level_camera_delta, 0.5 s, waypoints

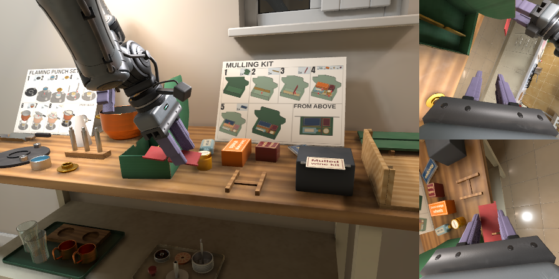R -70 217 615, 40 90 20, -30 33 -90, 39. L -279 137 795, 10 68 -72, -1 -73 -69, 32. Base. Camera 336, -2 30 95, 100 6 0

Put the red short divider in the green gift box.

R384473526534499499496 L499500500500500500496 B500500500
